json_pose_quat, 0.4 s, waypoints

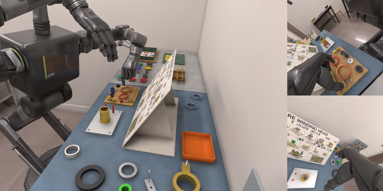R 430 -73 327, 0 0 -100, 100 0 0, 96, tips 15 -12 123, 21 106 124, 4 106 125, -13 107 122, -28 104 102. L 322 253 69, 0 0 -100, -13 99 0, 48, tips 15 -3 125, 15 -91 125, 6 -43 75, -10 -40 66, -21 -40 60. Base. Camera 857 -558 533, -41 77 -50, 87 49 3
{"right": {"position": [0.430, -0.073, 0.327], "rotation": [0.000, -0.708, -0.706, 0.001], "gripper": 0.096, "thumb": [0.015, -0.012, 0.123], "index": [0.021, 0.106, 0.124], "middle": [0.004, 0.106, 0.125], "ring": [-0.013, 0.107, 0.122], "little": [-0.028, 0.104, 0.102]}, "left": {"position": [0.322, 0.253, 0.069], "rotation": [0.001, 0.064, -0.998, 0.000], "gripper": 0.048, "thumb": [0.015, -0.003, 0.125], "index": [0.015, -0.091, 0.125], "middle": [0.006, -0.043, 0.075], "ring": [-0.010, -0.040, 0.066], "little": [-0.021, -0.040, 0.060]}, "base": [0.000, 0.000, 0.000]}

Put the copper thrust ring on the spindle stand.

{"left": {"position": [0.316, 0.249, 0.052], "rotation": [0.001, 0.038, -0.999, 0.000], "gripper": 0.049, "index": [0.015, -0.090, 0.125], "middle": [0.006, -0.043, 0.074]}}
